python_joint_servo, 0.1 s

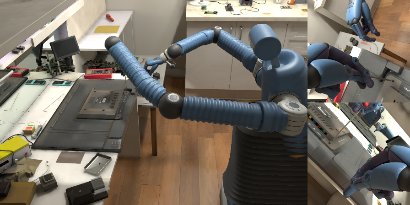R joints 120 64 -93 124 49 -60 64, 773 -269 85, 34 5 -94, 93 13 35, 1, tips 16 30 144, 15 57 142, 6 35 82, -9 31 70. L joints 115 9 -74 60 114 -82 -62, 896 -135 180, 17 -5 -98, 37 93 1, 0, tips 17 -53 143, 24 -37 140, 6 -46 143, -9 -36 58. Torso joints 117. Camera 533 1428 952, 10 -85 -52, -99 -10 -3
right.servo_j([2.086, 1.118, -1.618, 2.156, 0.853, -1.056, 1.111])
right.gripper.move(0.001)
right.move_thumb(0.016, 0.030, 0.144)
right.move_index(0.015, 0.057, 0.142)
right.move_middle(0.006, 0.035, 0.082)
right.move_ring(-0.009, 0.031, 0.070)
left.servo_j([2.016, 0.162, -1.286, 1.044, 1.988, -1.427, -1.078])
left.gripper.move(0.000)
left.move_thumb(0.017, -0.053, 0.143)
left.move_index(0.024, -0.037, 0.140)
left.move_middle(0.006, -0.046, 0.143)
left.move_ring(-0.009, -0.036, 0.058)
torso.move(0.117)

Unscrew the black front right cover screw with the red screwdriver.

right.servo_j([2.084, 1.118, -1.620, 2.157, 0.850, -1.055, 1.112])
right.gripper.move(0.002)
right.move_thumb(0.015, 0.026, 0.144)
left.servo_j([2.019, 0.034, -1.250, 0.789, 2.072, -1.711, -1.539])
left.move_thumb(0.019, -0.075, 0.134)
left.move_index(0.018, -0.027, 0.134)
left.move_middle(0.005, -0.025, 0.131)
torso.move(0.118)
